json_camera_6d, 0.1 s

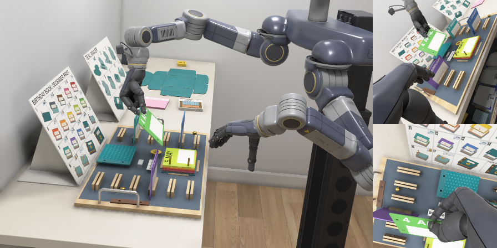R -140 -39 1705, 49 84 -22, -74 54 41, 0, tips 15 42 123, 16 53 125, 7 44 64, -10 41 57, -22 41 52. L 130 82 1455, -25 83 49, 68 52 -52, 96, tips 15 12 123, 21 -106 124, 4 -106 125, -13 -107 122, -28 -104 102. Base. Camera 763, 7 -94 -34
{"right": {"position": [-0.140, -0.039, 1.705], "rotation": [-0.459, 0.039, -0.888, -0.739, 0.539, 0.405], "gripper": 0.000, "thumb": [0.015, 0.042, 0.123], "index": [0.016, 0.053, 0.125], "middle": [0.007, 0.044, 0.064], "ring": [-0.010, 0.041, 0.057], "little": [-0.022, 0.041, 0.052]}, "left": {"position": [0.130, 0.082, 1.455], "rotation": [0.689, -0.200, 0.697, 0.679, 0.515, -0.524], "gripper": 0.096, "thumb": [0.015, 0.012, 0.123], "index": [0.021, -0.106, 0.124], "middle": [0.004, -0.106, 0.125], "ring": [-0.013, -0.107, 0.122], "little": [-0.028, -0.104, 0.102]}, "base": [0.000, 0.000, 0.000]}

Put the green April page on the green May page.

{"right": {"position": [-0.118, -0.041, 1.726], "rotation": [-0.519, 0.121, -0.846, -0.613, 0.637, 0.467], "gripper": 0.000, "thumb": [0.018, 0.065, 0.112], "index": [0.021, 0.031, 0.113], "middle": [0.007, 0.044, 0.063], "ring": [-0.010, 0.041, 0.057], "little": [-0.021, 0.041, 0.052]}, "left": {"position": [0.130, 0.082, 1.455], "rotation": [0.689, -0.199, 0.697, 0.679, 0.514, -0.524], "gripper": 0.096, "thumb": [0.015, 0.012, 0.123], "index": [0.021, -0.106, 0.124], "middle": [0.004, -0.106, 0.125], "ring": [-0.013, -0.107, 0.122], "little": [-0.028, -0.104, 0.102]}, "base": [0.000, 0.000, 0.000]}
